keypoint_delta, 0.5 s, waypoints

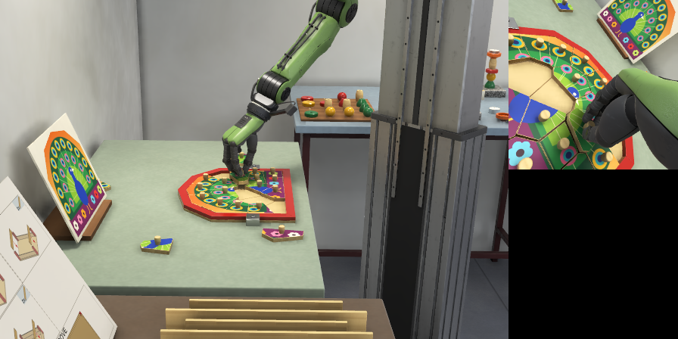R -28 579 1612, -1 100 3, -84 1 -54, 4, tips 15 35 125, 24 55 126, 6 55 126, -10 42 57. Base. Camera 1404, 0 34 94, 100 -1 0

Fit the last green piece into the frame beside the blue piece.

R500510500497500497504500502t501509497i499495498m500496498r500501500 B500500500
